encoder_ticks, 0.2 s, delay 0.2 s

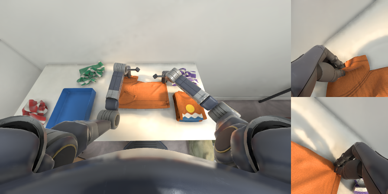R joints 38 46 -82 79 20 -59 45, 579 -146 21, 0 0 -100, 100 1 0, 0, tips 15 41 125, 22 53 126, 4 50 126, -13 47 122, -28 49 109. L joints -10 33 4 62 -7 -58 8, 637 137 17, 0 0 -100, -100 -1 0, 0, tips 15 -40 125, 21 -53 126, 2 -49 125, -13 -47 122, -27 -49 109. Torso joints 618. Base. Head 0 62. Camera 97 -1 661, 47 0 -88, 0 -100 0
2485,2570,1113,2941,2274,1377,2562,0,15,41,125,22,53,126,4,50,126,-13,47,122,-28,49,109,1937,2427,2092,2753,1969,1387,2140,0,15,-40,125,21,-53,126,2,-49,125,-13,-47,122,-27,-49,109,618,0,0,2048,2047,2753

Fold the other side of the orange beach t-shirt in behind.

2486,2571,1113,2945,2276,1374,2561,0,21,79,103,19,28,114,5,39,119,-13,47,122,-28,50,109,1948,2432,2094,2768,1978,1365,2121,0,20,-80,103,19,-29,114,5,-39,120,-13,-48,122,-27,-49,109,618,0,0,2048,2047,2752
